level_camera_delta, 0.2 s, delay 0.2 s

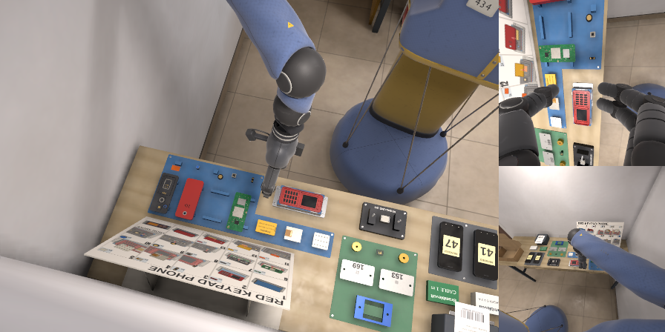R 39 903 349, -11 98 -17, 31 20 93, 66, tips 0 -53 177, 15 35 163, -15 37 166. Base. Camera 1012, -2 92 38, 100 3 0

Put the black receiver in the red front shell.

R471520513510503494466t500520481i500482497m500481494 B500500500
